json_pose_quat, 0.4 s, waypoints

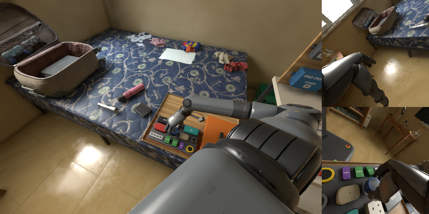R 355 -339 64, 0 0 -100, 27 96 0, 38, tips 17 18 123, 26 73 125, 6 72 124, -14 43 56. L 419 439 334, 0 0 -100, -100 0 0, 96, tips 17 13 122, 29 -106 123, 6 -107 125, -18 -107 121. Base. Head -38 50. Camera 111 -48 722, 51 -40 -77, -62 -79 0
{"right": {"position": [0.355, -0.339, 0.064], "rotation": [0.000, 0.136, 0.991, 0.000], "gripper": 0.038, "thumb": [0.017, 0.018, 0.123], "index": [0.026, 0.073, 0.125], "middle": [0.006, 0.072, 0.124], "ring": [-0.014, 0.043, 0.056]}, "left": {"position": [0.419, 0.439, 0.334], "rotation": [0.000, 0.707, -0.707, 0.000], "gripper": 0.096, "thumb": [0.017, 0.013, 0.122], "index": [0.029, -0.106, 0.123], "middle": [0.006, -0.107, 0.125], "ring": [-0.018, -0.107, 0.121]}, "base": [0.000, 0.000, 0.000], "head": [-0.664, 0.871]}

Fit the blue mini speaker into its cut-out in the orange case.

{"right": {"position": [0.356, -0.339, 0.056], "gripper": 0.023, "thumb": [0.019, 0.037, 0.119], "index": [0.025, 0.062, 0.123], "middle": [0.006, 0.063, 0.121], "ring": [-0.013, 0.043, 0.056]}, "head": [-0.663, 0.871]}
